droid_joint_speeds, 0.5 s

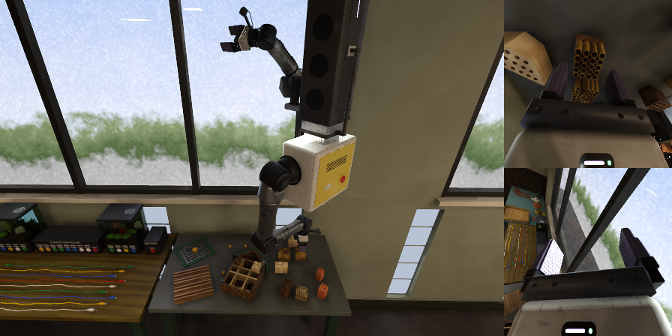R joints 142 -8 -60 60 57 -75 17, 399 175 1212, 90 44 -1, 36 -72 59, 94. L joints 9 5 -91 89 9 -84 -43, 98 -84 100, 0 1 -100, -73 68 1, 61. Torso joints 702. Base. Camera -566 891 1189, 67 -59 -44, -66 -75 0

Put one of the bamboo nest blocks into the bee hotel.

[0.00, 0.00, 0.00, 0.00, 0.00, 0.00, 0.00, 0.00, -0.01, -0.01, 0.00, -0.04, -0.01, 0.05, 0.00, 0.36, 0.000, 0.000, 0.000, 0.000]
